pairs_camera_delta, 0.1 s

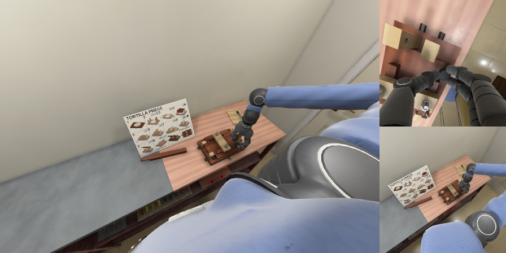R 326 111 860, 1 66 75, 69 54 -48, 14, tips 0 -18 176, 15 17 177, -15 20 178. Base. Head -30 49. Camera 1702, 0 -66 -75

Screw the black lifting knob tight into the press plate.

position x=+1 y=+0 z=-1 rotation rx=+0.0 ry=+13.8 rz=+15.9 grip=-14 thumb thumb_x=+0 thumb_y=+6 thumb_z=-2 index index_x=+0 index_y=-3 index_z=-1 middle middle_x=+0 middle_y=-8 middle_z=-2 | base forward=+0 left=+0 turn_left=+0.0
